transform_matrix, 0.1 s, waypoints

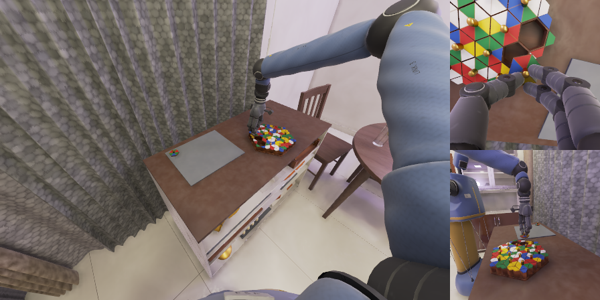R 895 -341 103, -2 3 -100, -63 77 4, 1, tips 0 -13 176, 15 14 178, -15 8 176. Base. Head -10 42. Camera 140 -20 662, 73 -13 -67, -17 -98 0
matrix: -0.775 -0.631 -0.022 0.895 -0.632 0.775 0.031 -0.341 -0.002 0.038 -0.999 0.103; gripper: 0.001; thumb: 0.000 -0.013 0.176; index: 0.015 0.014 0.178; middle: -0.015 0.008 0.176
base: 0.000 0.000 0.000
head: -0.175 0.734

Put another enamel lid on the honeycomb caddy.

matrix: -0.692 -0.721 -0.028 0.893 -0.722 0.692 0.021 -0.365 0.004 0.035 -0.999 0.091; gripper: 0.000; thumb: 0.000 -0.007 0.174; index: 0.015 0.006 0.175
head: -0.161 0.731
